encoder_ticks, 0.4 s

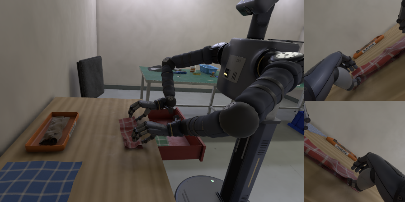R joints 67 38 -118 109 -30 -75 119, 555 -125 831, 64 6 -77, 76 8 64, 27, tips 15 26 124, 21 68 126, 4 68 125, -12 67 122, -27 70 109. L joints 69 32 -120 107 -27 -78 120, 552 89 831, 64 -8 -77, -76 9 -64, 27, tips 15 -26 124, 21 -67 125, 4 -67 125, -12 -68 121, -28 -70 109. Torso joints 698. Base. Camera 650 769 1279, -19 -91 -36, -98 17 9
2809,2486,703,3284,1712,1200,3401,27,15,26,124,21,68,126,4,68,125,-12,67,122,-27,70,109,2828,2417,679,3271,1744,1163,3410,27,15,-26,124,21,-67,125,4,-67,125,-12,-68,121,-28,-70,109,698,0,0,2048

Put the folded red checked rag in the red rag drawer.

2805,2497,693,3316,1701,1174,3397,27,15,26,124,21,68,126,4,68,125,-12,68,122,-28,70,109,2825,2426,666,3304,1734,1135,3408,27,15,-25,124,21,-67,125,4,-67,125,-13,-68,121,-28,-70,109,698,0,0,2048
